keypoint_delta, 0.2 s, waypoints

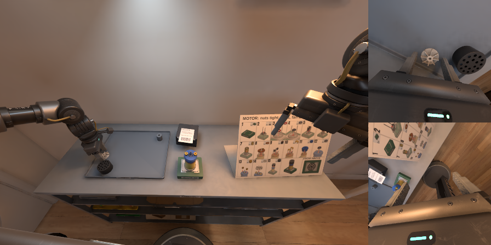R 299 248 195, 0 100 0, 70 0 -71, 110. L -432 564 369, 0 100 0, 32 0 -95, 60. Base. Camera 588, 0 67 74, 100 0 0

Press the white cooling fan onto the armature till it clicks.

R500501500 L500506500487499537513499462
